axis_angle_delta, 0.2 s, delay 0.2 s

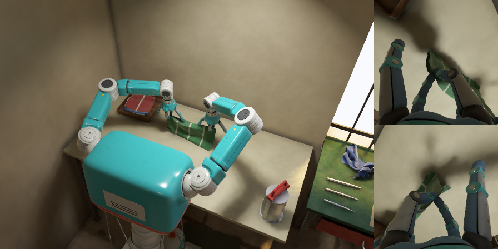R 521 -140 129, 13 0 -99, -99 -1 -13, 0, tips 0 -7 121, 83 0 119, 0 4 119, -75 0 122. L 518 109 125, 13 0 -99, 99 0 13, 0, tips 0 4 123, 75 0 122, 0 -8 123, -76 0 122. Base. Camera -716 -554 1460, 64 29 -71, 41 -91 0

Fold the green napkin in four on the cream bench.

right position: -0.1 0.3 3.8; rotation: 0.00 -1.00 -0.04 8.9; thumb: 0.0 1.7 -1.2; index: 0.2 0.0 -0.2; middle: 0.0 -2.1 -1.7; ring: 0.0 0.0 0.0
left position: 0.0 0.4 3.8; rotation: 0.00 -1.00 -0.05 9.0; thumb: 0.0 -2.1 -1.6; index: 0.0 0.0 0.0; middle: 0.0 3.1 -2.4; ring: 0.0 0.0 0.0
base: 0.0 0.0 0.0
